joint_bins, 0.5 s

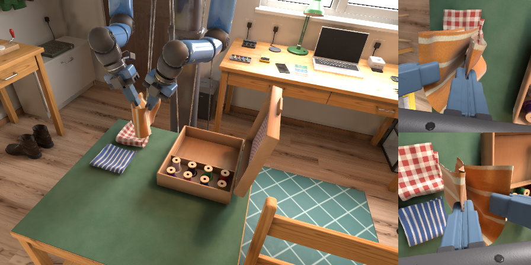R joints -19 6 98 23 -99 18, 432 -14 977, -4 41 -91, -10 90 41, 2. L joints -10 4 101 26 -102 10, 431 42 977, -4 -41 -91, 9 91 -41, 2. Torso joints 824. Base. Camera 1122 377 1465, -77 -17 -62, -28 96 8

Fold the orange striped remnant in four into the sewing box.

123 123 133 131 135 139 8 128 121 134 132 132 135 8 128 128 128 128
